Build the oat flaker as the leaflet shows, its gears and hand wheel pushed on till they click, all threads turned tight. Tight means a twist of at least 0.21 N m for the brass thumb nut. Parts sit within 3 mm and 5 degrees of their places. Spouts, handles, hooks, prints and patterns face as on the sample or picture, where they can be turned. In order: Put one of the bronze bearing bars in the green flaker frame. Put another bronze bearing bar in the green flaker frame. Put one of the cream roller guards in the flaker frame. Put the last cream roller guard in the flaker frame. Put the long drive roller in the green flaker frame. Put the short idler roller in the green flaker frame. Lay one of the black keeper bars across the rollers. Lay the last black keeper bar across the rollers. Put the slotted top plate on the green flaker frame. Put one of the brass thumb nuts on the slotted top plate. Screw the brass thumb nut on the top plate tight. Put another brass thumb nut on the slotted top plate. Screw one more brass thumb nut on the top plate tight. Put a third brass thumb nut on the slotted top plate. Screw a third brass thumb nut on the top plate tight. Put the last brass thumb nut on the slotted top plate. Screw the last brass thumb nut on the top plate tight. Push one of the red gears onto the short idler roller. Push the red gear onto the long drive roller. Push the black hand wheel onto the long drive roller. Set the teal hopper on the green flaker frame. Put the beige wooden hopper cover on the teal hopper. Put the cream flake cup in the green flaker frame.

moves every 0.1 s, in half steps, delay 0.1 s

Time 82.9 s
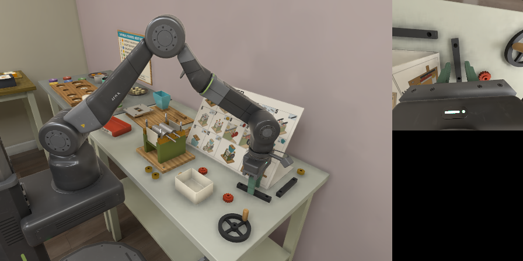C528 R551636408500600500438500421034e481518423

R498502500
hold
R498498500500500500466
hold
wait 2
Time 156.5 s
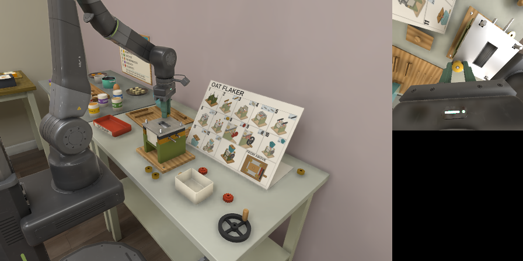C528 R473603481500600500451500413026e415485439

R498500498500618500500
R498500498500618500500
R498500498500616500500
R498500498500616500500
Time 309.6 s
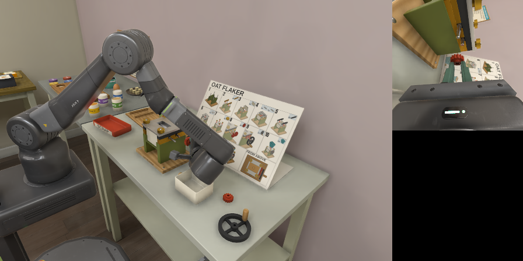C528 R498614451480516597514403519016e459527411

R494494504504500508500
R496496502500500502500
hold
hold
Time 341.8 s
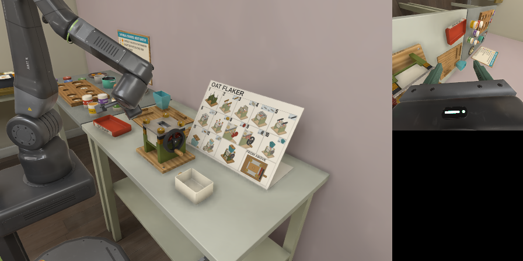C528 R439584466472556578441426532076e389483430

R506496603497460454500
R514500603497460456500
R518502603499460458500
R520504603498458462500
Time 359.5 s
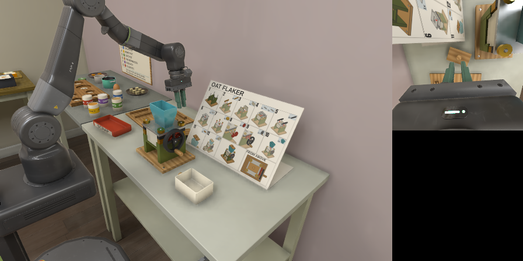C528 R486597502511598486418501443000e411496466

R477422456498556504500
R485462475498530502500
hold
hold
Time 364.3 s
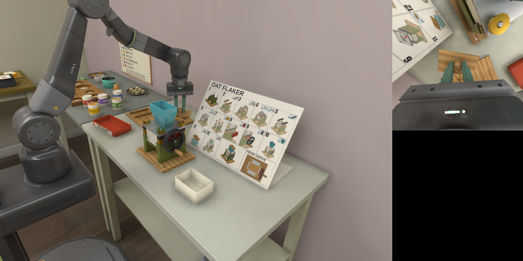C528 R486603503500600501401500486020e414496464

R500432472500534500500
R502436466500534500500
R500440462500534500500
R501446458500534500500
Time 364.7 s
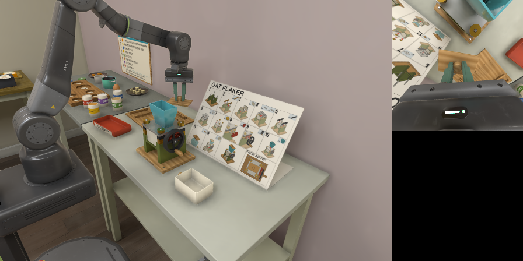C528 R486588496500600500401500513020e409492457

R497450450500534500500
R491454443500534500500
R482460433500534500500
R470468426500534500500
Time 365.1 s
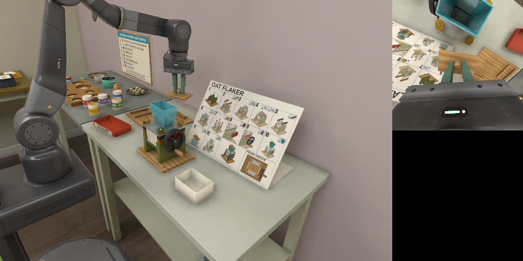C528 R485578485501600501408500539020e403488449

R457476423500530500500
R448482427500522500500
R452494441498512500500
R463508458
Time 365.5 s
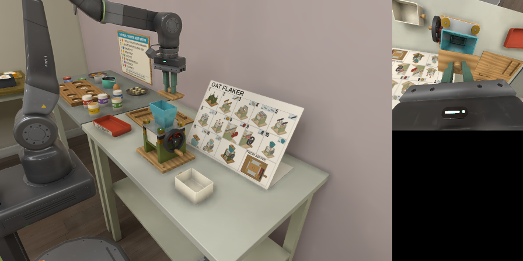C528 R476573469501600501417500556020e391484440

R479516479
R493518492
R498512498
hold
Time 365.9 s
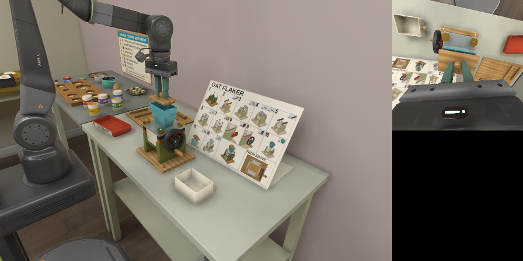C528 R472577464501600500418500557020e390484438

hold
hold
R498502502502500500500
R498504502
R500506500502500498500
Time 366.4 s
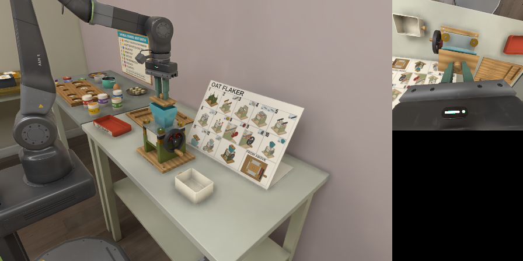C528 R472577464500600501418500557020e390484438

R500506500
R498508500
R498508500
R498508498
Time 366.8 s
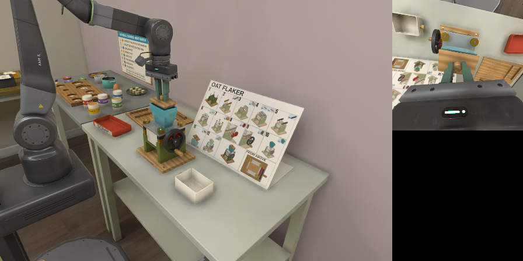C528 R472579465501600501418500557020e390484439

R498508498
R498508500
R498508500
hold
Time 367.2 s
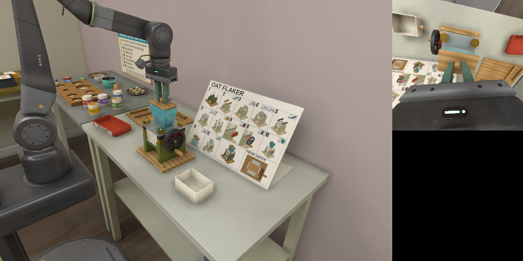C528 R472581464501600501418500557020e391484439

hold
hold
R500500500500500500510
hold
hold
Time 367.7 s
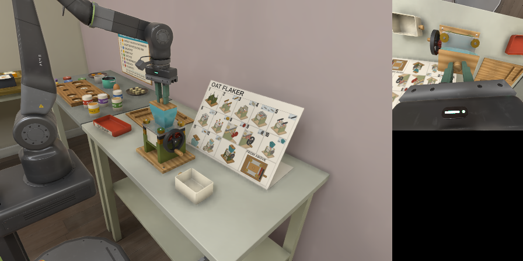C528 R472582464501600501418500557020e391484439

hold
hold
R498498500
hold
hold
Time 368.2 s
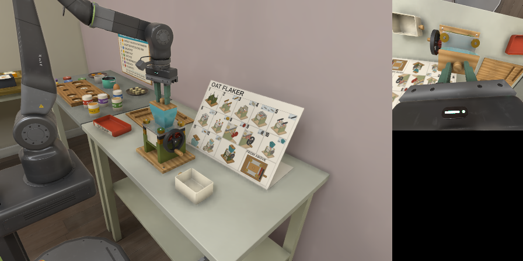C528 R472582464501600501418500557030e391484439

hold
R498488500
R498474500500498500500
R498468500500488500500
R496468500500478500500
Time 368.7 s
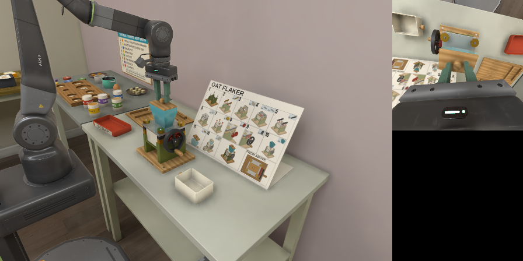C528 R472578464501600501417500555030e389484438

R494472504498460498500
R490478507498444498500
R488486507498438500500
R488490507498436500500
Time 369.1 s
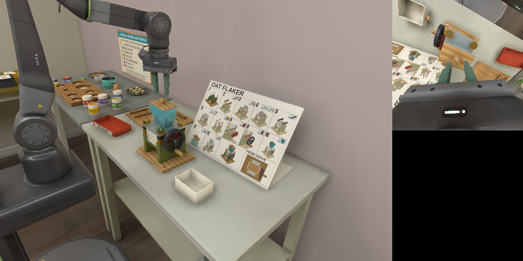C528 R470572465502600501403502524030e386483437

R487490509498434498500
R485492509498434498500
R486494507496436500500
R488494507496436500500
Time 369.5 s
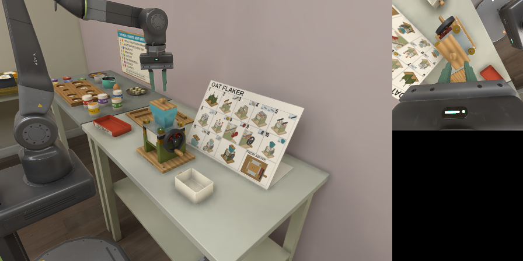C528 R468571467502600500403502474030e384483436

R490494507498434500500
R490494507498434500500
R488496507496436500500
R488496507496436500500
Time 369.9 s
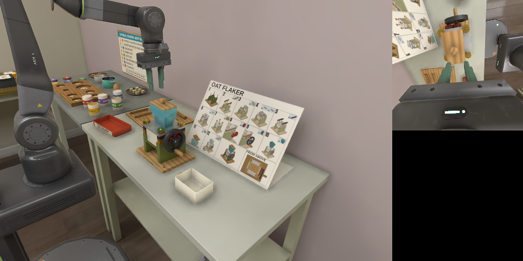C528 R465570469503600499428501431030e382483436

R490496507496434500500
R490496505496434502500
R488498507496436502500
R490498507496436500500
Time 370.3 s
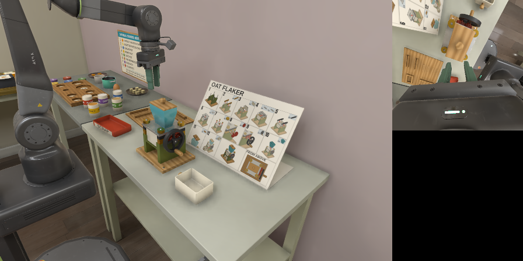C528 R463569471503600497470498404030e381483435

R490496505496436500500
R490496505496434502500
R490498507496434502500
R490498507496436502500
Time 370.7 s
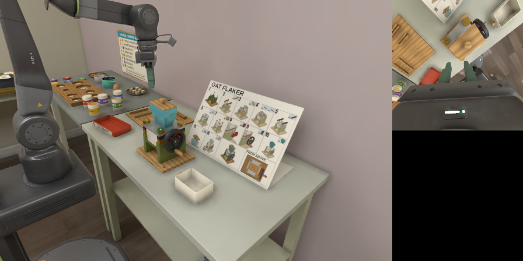C528 R461568472505600496520495402030e379482434

R490498507496436502500
R490498507496434502500
R490498507496434502500
R490498505496436502500
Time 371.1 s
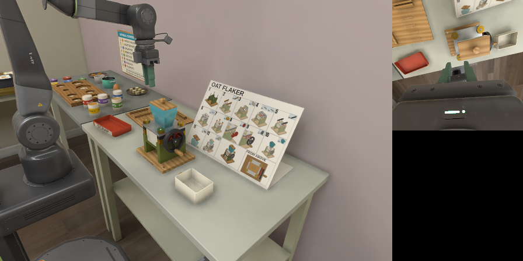C528 R459568474505600496565493424030e378482434

R490498505494436502500
R490498507494436502500
R492498507496436504500
R492498507496434504500
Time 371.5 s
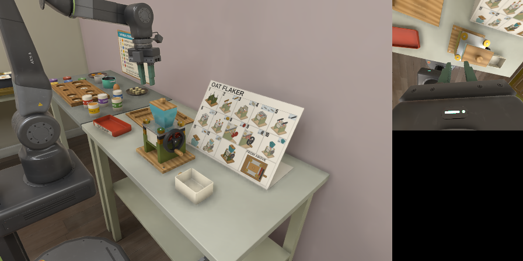C528 R457568476506600494593492465030e377482433

R490498507494434502500
R487498509494436502500
R489498509494436504500
R492500507494434504500
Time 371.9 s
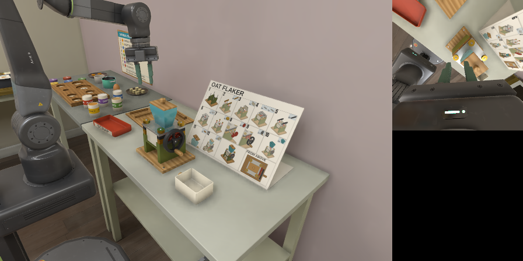C528 R455567477507600493599494514030e377482433

R490500507494434504500
R487498509496436504500
R489498509496436504500
R489498509494436504500
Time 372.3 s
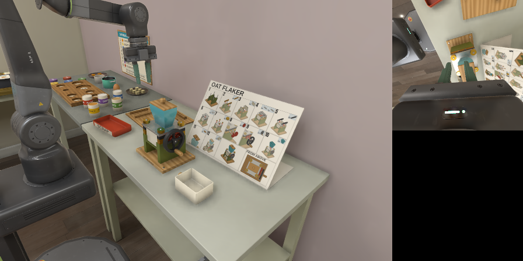C528 R452567479508599493580498560030e376482433

R487498509494436504500
R487498509494436504500
R485498511494434504500
R485500511494436504500
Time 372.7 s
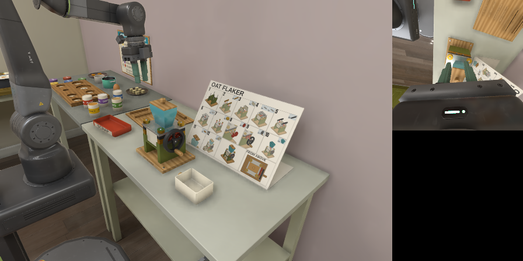C528 R450567482509599492541504591030e375482432

R485500511494444504500
R487500511494452504500
R489498509496464504500
R492498505498476502500
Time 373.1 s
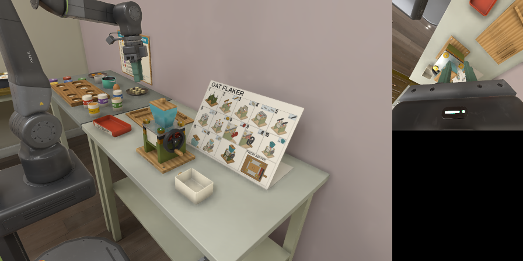C528 R447567484510599491501509600030e375482432

R496500502500488500500
R498500500500496500500
hold
hold
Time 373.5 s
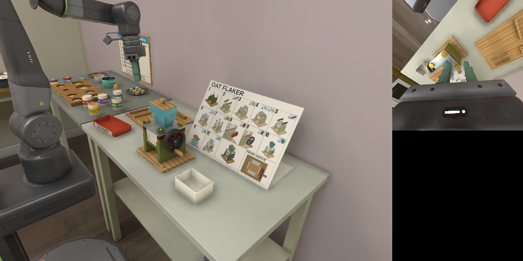C528 R446567485510599491493510599030e374482431

hold
hold
hold
R500502500
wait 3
B500498500
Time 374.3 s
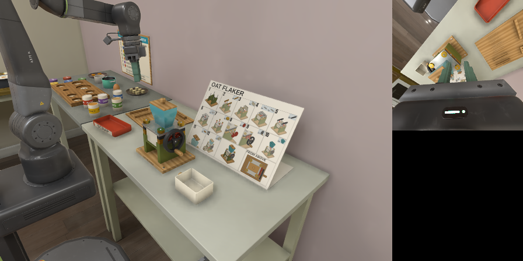C528 R446567485510599491493510599030e375482432

B500492500
B500483500
B500473500
B500465500
